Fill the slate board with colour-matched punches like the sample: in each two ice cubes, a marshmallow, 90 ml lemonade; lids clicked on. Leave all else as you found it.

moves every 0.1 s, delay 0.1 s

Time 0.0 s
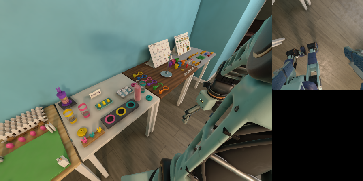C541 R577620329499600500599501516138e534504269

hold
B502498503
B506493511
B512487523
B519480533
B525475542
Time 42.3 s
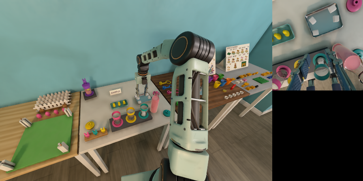C541 R509643408500600499594500534046e538540336

R490517547501485500500
R492530541501485500500
R495540527501486500500
R498545515502486500500
R499539506502489500500
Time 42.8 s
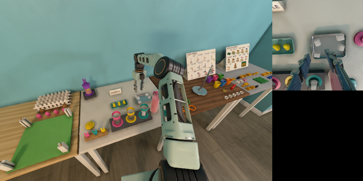C542 R506654428500600498583501556046e532561349

R500527502502493500500
R500514500501496500500
hold
hold
hold
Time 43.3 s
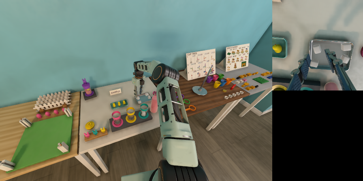C542 R505667429500600500575500566046e532568351

R500510501500500500482e503507501
R500519501
R500519500
R499512500
R500507499
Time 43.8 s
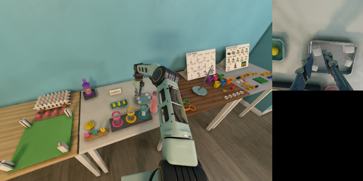C542 R505672429500600499575500566027e532572352

R500505500
R502502501
R502501501
R502501501
R501503501
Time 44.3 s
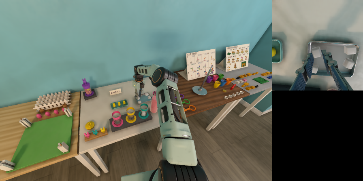C541 R506675430500600500575500566028e532573353

R502506501
R503509501
R502510500
R501510500
R500506500
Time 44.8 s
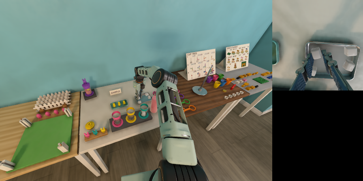C541 R507678430500600500575500566028e532576353

hold
hold
R500501500500500500492
hold
R500501500500500500492
hold
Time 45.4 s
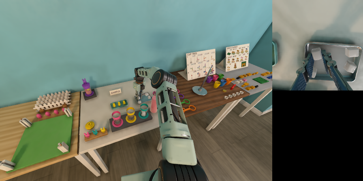C541 R507680430500600500575500566024e532577353

hold
hold
R500489500
R500477500
R499465498
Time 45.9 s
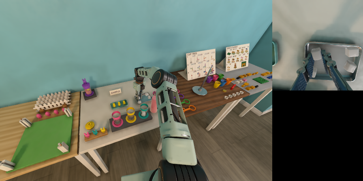C542 R507678430500600500575500566023e532575353

R498461495
R497458488500501500500
R495460480500503500500
R492464470500505500500e509458481
R489470462499506500500
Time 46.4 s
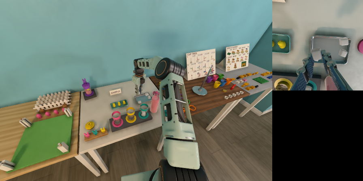C541 R505656423500600501577499564024e536553345

R488477456499507500500
R487481453499507501500
R487486451499507501500
R487489452498508500500
R487493452498508500500
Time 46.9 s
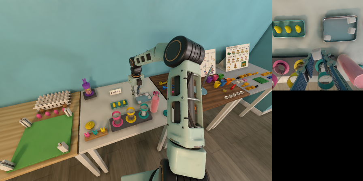C541 R499646401500600501584499555024e537535333

R486496450499507500500
R487498451499507500500
R488500456499506501500
R492506469499504501500
R496510482499503500500
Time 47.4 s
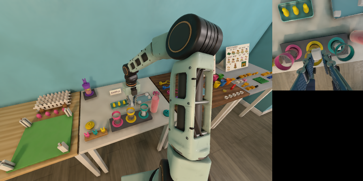C541 R493644376500600501590500543024e533521318

R498508493
hold
hold
hold
R500500500500500500514
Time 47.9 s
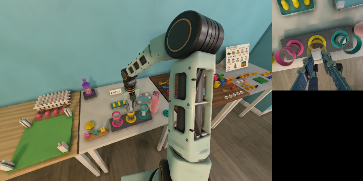C541 R492647371500600500591500541024e531521317

hold
hold
hold
hold
hold
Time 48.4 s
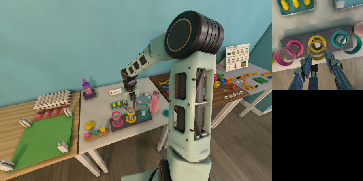C541 R492647370500600500591500541038e532521317

R503491506500498500508
R508484514500494500500e511500500
R517488528500488500500
R526497539500482500500
R529501545500478500500
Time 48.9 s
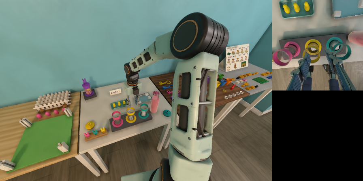C541 R498642382500600500583500556046e538524321

R529501546500477500500
R530501547501477500500
R530501546501478500500
R530500547501477500500
R529501547501477499500
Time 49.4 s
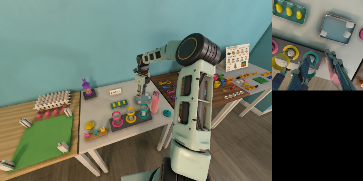C541 R513642404500600499556501583046e545535331

R528503546501478499500
R528506546501478500500
R527517543501477500500
R522529536501477499500
R514540523501478499500
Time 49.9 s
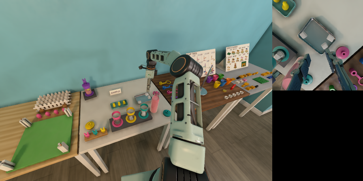C542 R527647428499600499517501599046e548556345

R507545512502479500500
R502539505502483500500
R500527502501488499500
R499514500
R500505500501499500500
